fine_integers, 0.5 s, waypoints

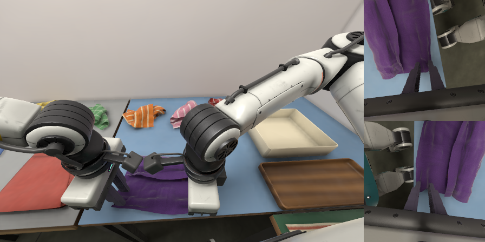R 260 -89 39, 0 0 -100, 96 -30 0, 22. L 319 101 39, 0 0 -100, -95 30 0, 22. Base. Head -15 42. Camera 151 -22 427, 72 -19 -67, -26 -97 0
26001,-8875,3889,25253,18608,25,2186,31906,10090,3874,-18596,25305,-21,2152,0,0,0,-2632,7322

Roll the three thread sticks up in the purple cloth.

25844,-8410,3001,25315,18655,-59,2686,31930,10256,2832,-18607,25301,-9,2652,1,-4,4,-2643,7322
